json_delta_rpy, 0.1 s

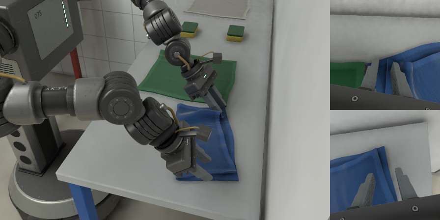R 732 -368 877, 57 25 -78, 24 -96 -14, 38. L 728 -110 859, 66 -10 -74, -22 -97 -6, 24. Camera 772 -848 1446, -21 74 -64, 96 28 0

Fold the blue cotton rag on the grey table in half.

{"left": {"position": {"x": -0.8, "y": -2.1, "z": -0.2}}}
